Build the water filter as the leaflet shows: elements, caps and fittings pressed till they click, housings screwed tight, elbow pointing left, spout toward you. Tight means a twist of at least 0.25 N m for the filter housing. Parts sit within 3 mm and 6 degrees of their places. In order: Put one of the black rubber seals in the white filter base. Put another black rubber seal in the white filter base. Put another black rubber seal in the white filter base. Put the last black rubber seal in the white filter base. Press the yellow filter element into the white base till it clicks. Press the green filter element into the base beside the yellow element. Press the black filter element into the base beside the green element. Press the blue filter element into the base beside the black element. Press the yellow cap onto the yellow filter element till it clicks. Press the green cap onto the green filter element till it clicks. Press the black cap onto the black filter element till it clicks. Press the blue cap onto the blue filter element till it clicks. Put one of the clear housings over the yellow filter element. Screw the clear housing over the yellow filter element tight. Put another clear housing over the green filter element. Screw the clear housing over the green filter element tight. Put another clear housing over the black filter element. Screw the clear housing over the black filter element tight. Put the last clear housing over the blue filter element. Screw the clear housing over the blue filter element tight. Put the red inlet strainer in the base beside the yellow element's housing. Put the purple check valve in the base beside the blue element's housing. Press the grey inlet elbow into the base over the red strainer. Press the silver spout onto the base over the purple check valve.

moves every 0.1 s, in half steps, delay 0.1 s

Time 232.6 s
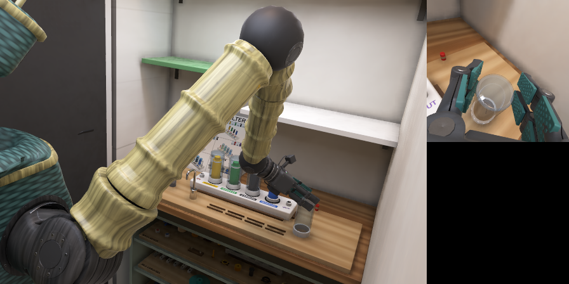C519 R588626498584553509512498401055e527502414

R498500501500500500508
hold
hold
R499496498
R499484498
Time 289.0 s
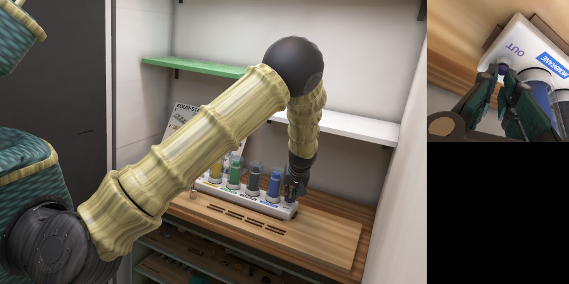C519 R583641531508586550401500516012e539514416

hold
hold
R501490497
R507478490
R515456480500500500522
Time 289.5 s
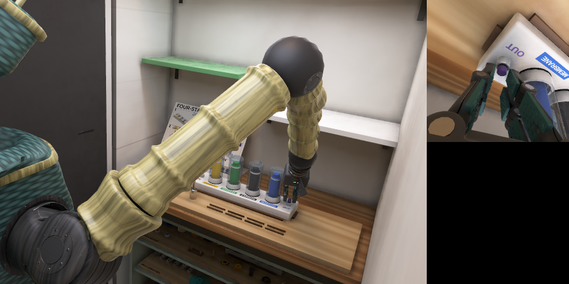C519 R584641531507586550401500516020e539514416

R523432468e492476449
R527410459499500498500e490468434
R530396451
R521398451494494492500
R503412454486484484500
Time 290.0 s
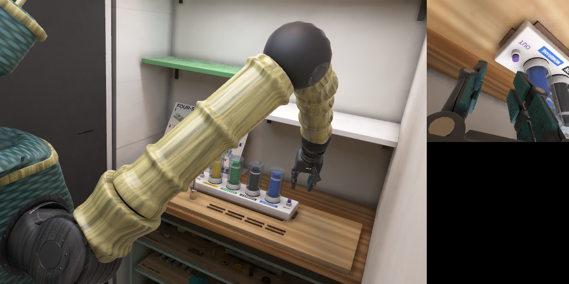C519 R590621522508586550401500516042e537507401

R475434461477474473500
R448456469467464462500e402432527
R425474475458456456500e380432555
R411488479450450453500e366436573
R406494482444446455500e361448581
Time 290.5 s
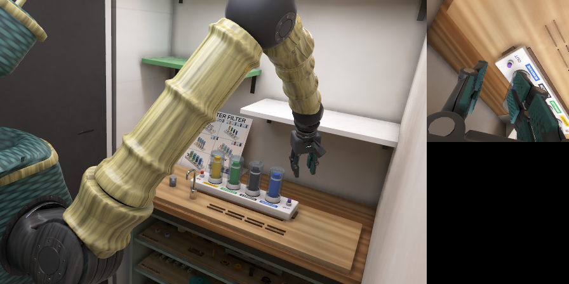C519 R582605512521592533405528485042e515491402

R402496483440444461500e365462580
R400500493439444469500e386478568
R395504506441440477500e414490557
R391510522441436486500e445498547
R388512534443432495500e475506540
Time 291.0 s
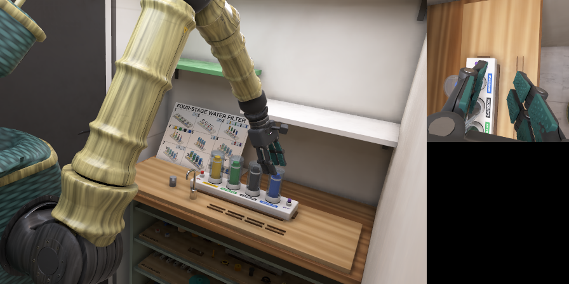C519 R556604509543590503442531425042e483481419

R388516543446432503500e495512537
R387518550449432508500e509518538
R386518553450432510500e516522543
R384518554450430512500e516526550
R384518554450430516500e518530553
